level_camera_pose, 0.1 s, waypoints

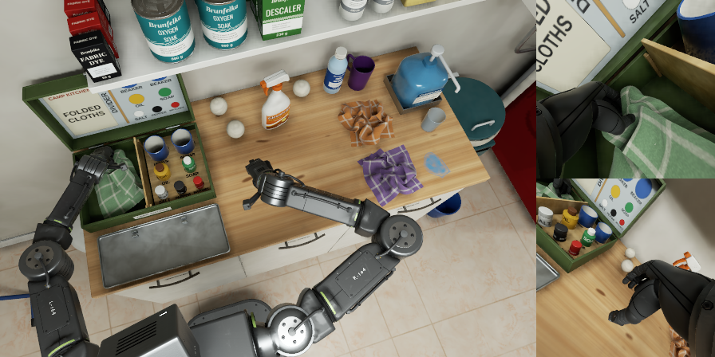R -27 995 384, -2 100 3, -42 -4 91, 53, tips 13 7 105, 18 72 106, 3 72 105, -11 73 102, -24 74 92. L -514 1146 504, -1 100 0, 29 0 -96, 0, tips 17 -36 102, 17 -55 104, 2 -42 108, -10 -40 103, -23 -41 92. Base. Camera 2077, 1 93 37, 100 -1 0
R493749346498600503458496591053t500500500i500500500m500500500r500500500l500500500 L372787376499600500529500404000t500500500i500500500m500500500r500500500l500500500 B500500500

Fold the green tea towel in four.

R493749346498600504459495591053 L370787376499600501529501404000t499479488i500510497m503514492r500499500
